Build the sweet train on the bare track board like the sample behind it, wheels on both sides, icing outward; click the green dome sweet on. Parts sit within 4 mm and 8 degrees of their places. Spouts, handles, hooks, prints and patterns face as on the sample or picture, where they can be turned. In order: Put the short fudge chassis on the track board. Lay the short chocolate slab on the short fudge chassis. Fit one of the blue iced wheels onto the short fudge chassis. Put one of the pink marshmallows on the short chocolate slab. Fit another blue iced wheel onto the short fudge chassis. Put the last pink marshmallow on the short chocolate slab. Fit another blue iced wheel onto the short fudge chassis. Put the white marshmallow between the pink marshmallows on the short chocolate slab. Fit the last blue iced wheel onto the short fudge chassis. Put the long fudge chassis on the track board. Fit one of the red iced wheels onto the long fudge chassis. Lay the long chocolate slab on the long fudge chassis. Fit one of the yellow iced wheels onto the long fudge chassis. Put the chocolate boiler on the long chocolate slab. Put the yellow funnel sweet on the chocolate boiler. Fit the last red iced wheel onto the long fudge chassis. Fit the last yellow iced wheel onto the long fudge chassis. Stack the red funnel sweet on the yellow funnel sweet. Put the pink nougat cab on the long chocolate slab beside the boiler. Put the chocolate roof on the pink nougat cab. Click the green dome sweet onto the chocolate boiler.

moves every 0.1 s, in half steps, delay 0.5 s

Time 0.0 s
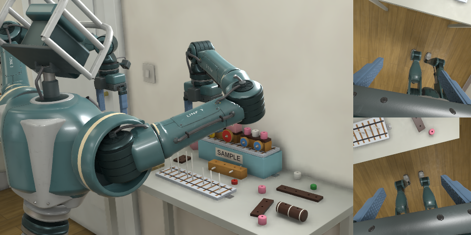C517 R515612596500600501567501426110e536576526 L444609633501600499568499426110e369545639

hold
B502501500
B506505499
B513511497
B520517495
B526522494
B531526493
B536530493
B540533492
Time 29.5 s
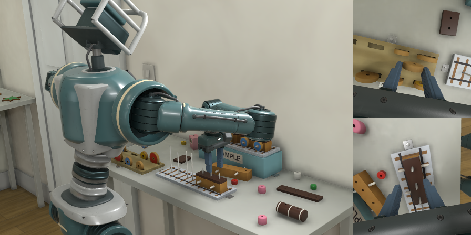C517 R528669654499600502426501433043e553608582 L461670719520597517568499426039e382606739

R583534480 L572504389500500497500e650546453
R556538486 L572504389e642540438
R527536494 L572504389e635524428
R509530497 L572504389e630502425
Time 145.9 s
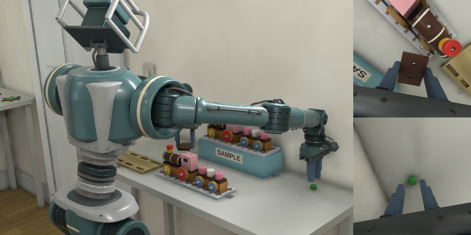C517 R609681648501600501426501433031e564606590 L500666703500600500402500519047e432603735

L504478461500450500500
L504478461500450500500e524486488
L504478458500452500500
L504480455500456500500
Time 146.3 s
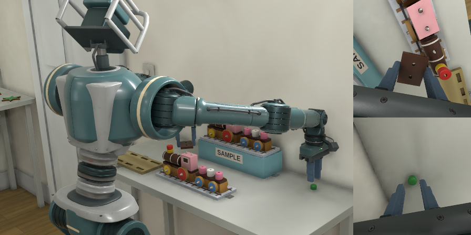C517 R609681648501600501426501433031e564606590 L500662695500600500401500483047e436602733

L503482451499464499500
L504492455500478500500
L504504463500492500500
L502518479
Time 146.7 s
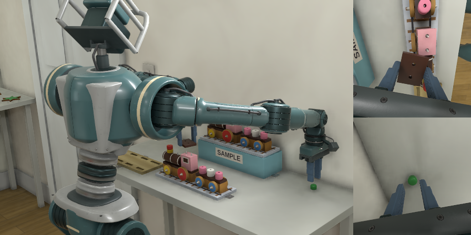C517 R609681648501600501426501433031e564607590 L501657687500600500414500450047e441600731

L499524490
L499516499
hold
L501500501
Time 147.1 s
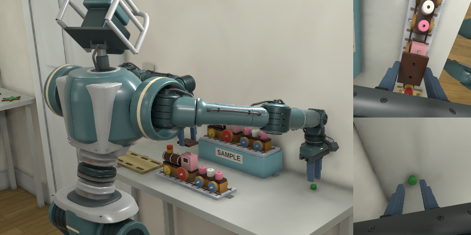C517 R609681648501600501426501433031e564607590 L502654677500600500426500432047e447599727

hold
R500502500
R500508500 L500504500
R500518500 L500508500
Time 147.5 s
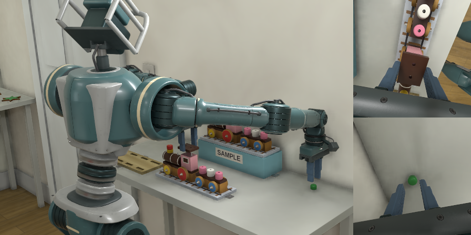C517 R609681648501600501426501433031e564607590 L502658675500600500426500432047e447601727

R500532500 L500514500
R499538499500500500497 L500520500
R497532500 L500520500
R500522500 L500516500
R500512500500500500497 L500510500
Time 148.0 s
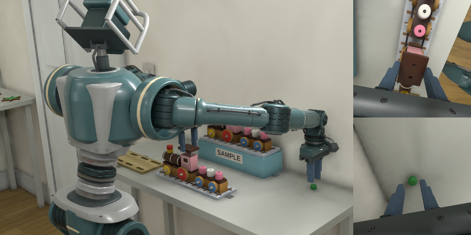C517 R609682648501600501426501433031e564608590 L503659675500600500426500432047e447602727

hold
R500500500500500500497 L500502500
hold
R500500500500500500497
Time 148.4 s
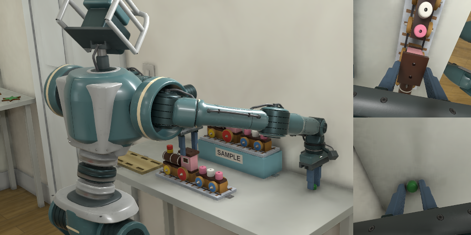C517 R609689648501600500426501433028e563611592 L503663675500600500426500432047e447604727

L500500500501500501500
R500500500500500500497
hold
R500498500 L500500500500500500511
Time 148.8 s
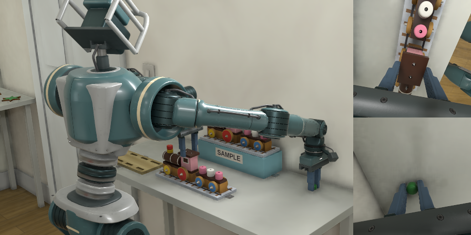C517 R609689647501600500426501433022e563611592 L503663675500600500426500432047e447604727

R500488500
R499480501
R484476507
R466476513 L500496500
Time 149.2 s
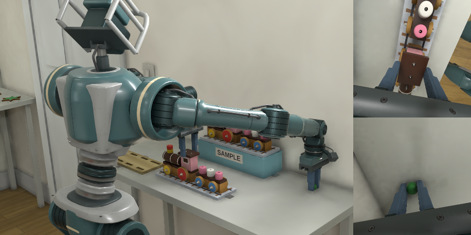C517 R609689647501600500426501433020e563611592 L503663675499600500426500432047e448604726

R437472520 L500486500
R413468530 L499474501
R394466536 L486460508
R384466540500500500500e502478493 L468452519500500500512
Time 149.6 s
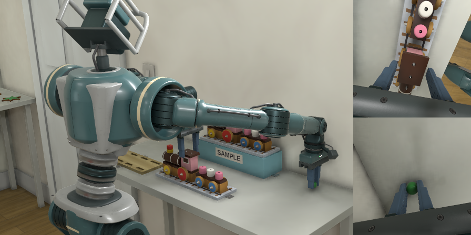C517 R608686648501600501426501433020e564609591 L503663675499600500426500432058e448604726

R380464541 L437466535
R378464543 L409490549
R377464544 L392514560
R378464543 L389524563
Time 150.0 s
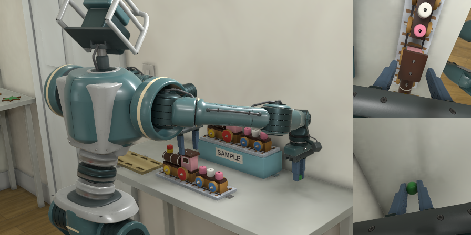C517 R591680654501600501426501433020e564606586 L502658676499600500426500433058e447602727

R380464541500500500500 L386528563
R380464541 L386528560e355504523
R378464543e492486568 L388528561e348498510
R378464543 L389526560500500500500
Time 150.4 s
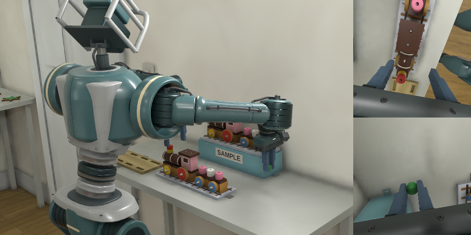C517 R566673662501600501426501433020e565603589 L485655685500600500426500432070e430600736

R380464541 L402524553
R380464541 L418520544
R380464541 L442514532
R381466543 L464508520
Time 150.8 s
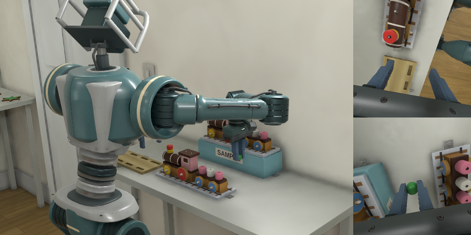C517 R541665671501600500426501433020e564601600 L462661698500600500426500433070e400601741

R387474540501500501500 L484504509
R398488535 L496502504
R427514524
R457534516
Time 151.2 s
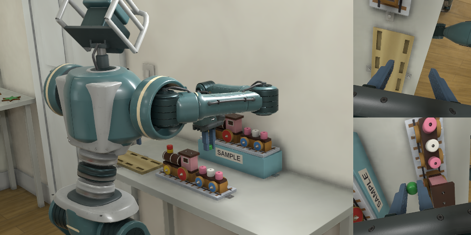C517 R515658680501600500426501433020e558599618 L444665707500600500426500433070e375601736

R481540506
R494532503
R500518500
hold
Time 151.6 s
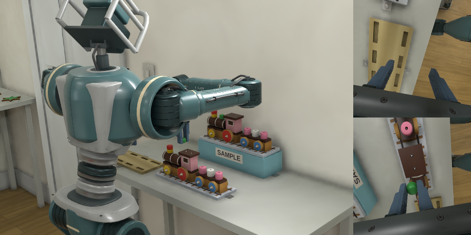C517 R495656687501600500426501433020e549598635 L442666709500600500426500433070e372601735

hold
hold
R501504501
R501508501
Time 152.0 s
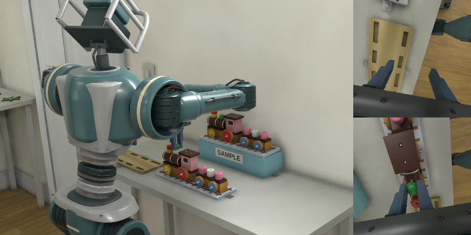C517 R492662688501600500426501433020e547602637 L442666709500600500426500432070e372601735

R500516500
R500520500
R500520500
R500514500
R500508500
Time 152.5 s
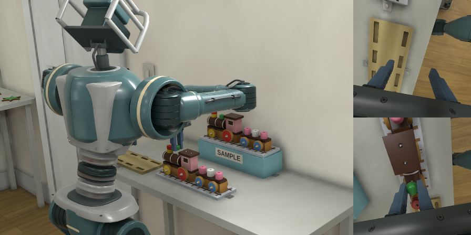C517 R493663688501600501426501433020e547603636 L442666709500600500426500432070e372601735

hold
hold
R500506500500500500496
R500510500
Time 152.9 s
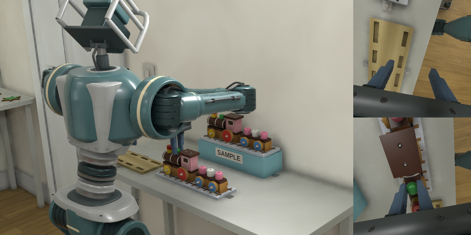C517 R493666688501600500426501433020e547604636 L442666709500600500426500432070e372601735

R500514500
R500516500
R500518500
hold
R500518500
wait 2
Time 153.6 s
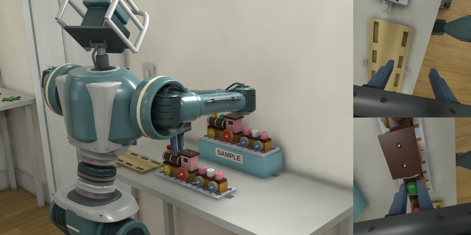C517 R493667687501600501426501433020e547605636 L442666709500600500426500432070e372601735

R500512500
R500506500
R500502500
R499498501
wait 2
R499498501500500500512
hold
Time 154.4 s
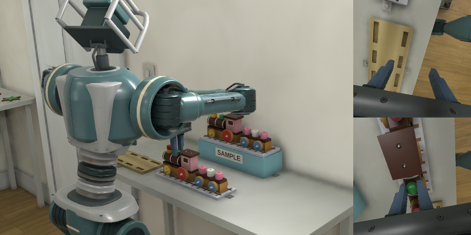C517 R493667687500600500426501433020e547605636 L442666709500600500426500432070e372601735

hold
hold
hold
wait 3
R503500500
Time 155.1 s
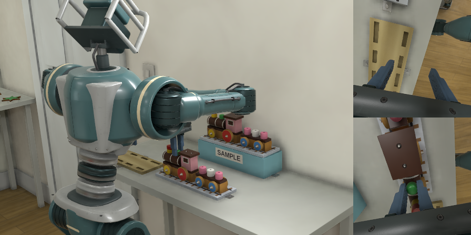C517 R493667687501600500426500433020e547605636 L442666709500600500426500432070e372601735

hold
R500492500
R500482500
R504466493e506472497
R513452482e516464485
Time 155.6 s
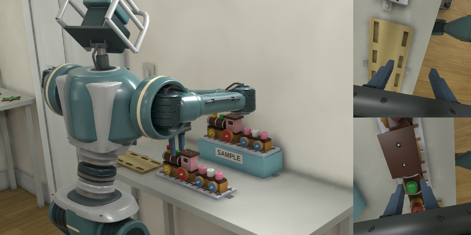C517 R492667688500600500426500433032e547605636 L442666709500600500426500432070e372601735

R531452460501500499538e533472459
R550468431e548482431
R567490410 Le503500500
R573506399
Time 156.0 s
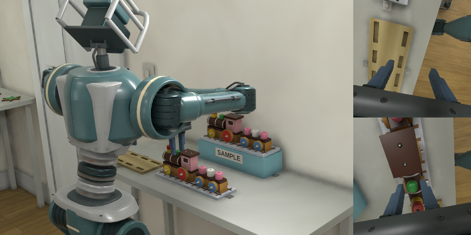C517 R493664688500600500426500433032e547602636 L442666709500600500426500432070e372601735

R574510398
R574518395
R576516396
R574516398
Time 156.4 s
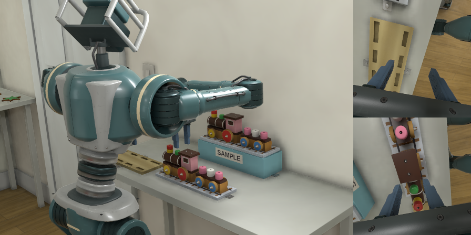C517 R500656677501600501426502433051e556597623 L442666709500600500426500432070e372601735

R574516398
R573516396
R574514395
R574514398
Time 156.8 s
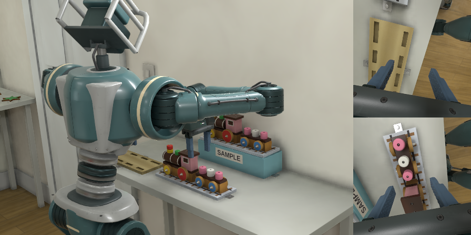C517 R516659656501600501426501433070e565598594 L442666709500600500426500432070e372600735

R568514406
R558512418497500500500
R546508438
R531506460
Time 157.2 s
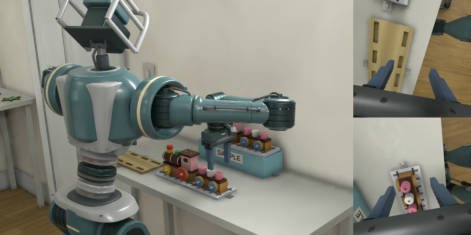C517 R531662635500600501426501433070e561598562 L442666709500600500426500432070e372600735

R516504479
R506502492
hold
hold
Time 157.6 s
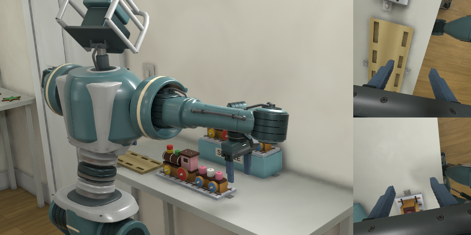C517 R544664616500600501426501433070e550596541 L442666709500600500426500432070e372600735

hold
hold
hold
hold
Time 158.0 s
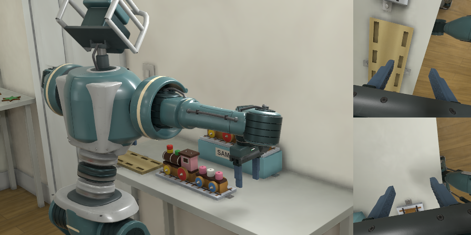C517 R547665612500600501426501433070e547596538 L442666709500600500426500432070e372600735

hold
hold
hold
hold
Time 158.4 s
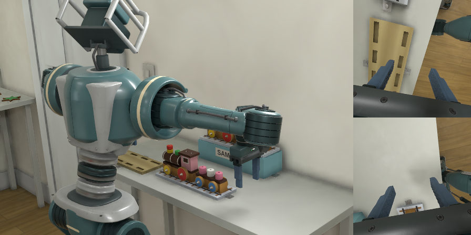C517 R547665612500600501426501433070e547596538 L442666709500600500426500432070e372600735

hold
hold
hold
hold
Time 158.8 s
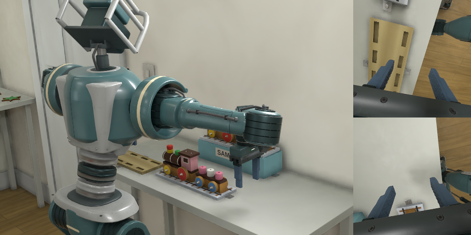C517 R547665612500600501426501433070e547596538 L442666709500600500426500432070e372600735

done
